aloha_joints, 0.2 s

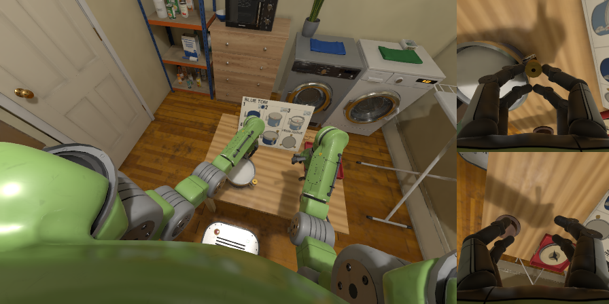R joints 6 -13 56 70 120 148 89, 478 -240 960, 0 0 -100, 91 41 0, 70, tips 18 -43 146, 18 43 147, -18 43 147, -18 -43 146. L joints -20 14 33 46 38 -115 -150, 550 25 872, 0 1 -100, 88 -48 0, 25, tips 19 21 147, 18 -20 147, -18 -8 143, -18 8 142. Torso joints 803. Base. Camera 99 17 1634, 49 13 -86, 26 -97 0
[-0.356, 0.253, 0.577, 0.809, 0.655, -2.001, -2.624, 0.20, 0.019, 0.021, 0.147, 0.018, -0.020, 0.147, -0.018, -0.008, 0.143, -0.018, 0.008, 0.142, 0.107, -0.230, 0.982, 1.218, 2.090, 2.586, 1.558, 0.55, 0.018, -0.043, 0.146, 0.018, 0.043, 0.147, -0.018, 0.043, 0.147, -0.018, -0.043, 0.146, 0.803, 0.000, 0.000, 0.000]

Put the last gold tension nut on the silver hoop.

[-0.355, 0.280, 0.597, 0.736, 0.637, -1.969, -2.231, 0.26, 0.019, 0.026, 0.146, 0.018, -0.026, 0.147, -0.018, -0.016, 0.144, -0.018, 0.016, 0.143, 0.107, -0.230, 0.982, 1.217, 2.090, 2.586, 1.558, 0.56, 0.018, -0.044, 0.146, 0.018, 0.044, 0.146, -0.018, 0.043, 0.147, -0.018, -0.042, 0.147, 0.803, 0.000, 0.000, 0.000]
